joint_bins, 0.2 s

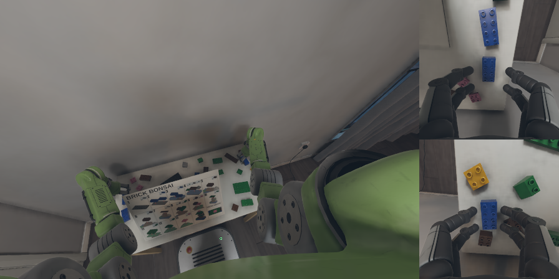R joints 25 9 32 38 152 95 29, 495 -385 36, 0 1 -100, -13 99 1, 41, tips 18 -29 146, 18 28 146, -18 28 146, -18 -28 146. L joints 25 2 27 61 145 110 32, 467 373 68, 0 0 -100, -3 100 0, 56, tips 18 36 147, 18 -36 147, -18 -36 147, -18 36 147. Torso joints 827. Base. Camera 104 -21 905, 57 -17 -81, -29 -96 0

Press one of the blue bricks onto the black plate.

128 133 120 124 131 120 131 84 128 128 128 128 128 128 128 128 128 128 128 128 128 128 128 128 128 128 128 114 128 128 128 128 128 128 128 128 128 128 128 128 128 128 128 128
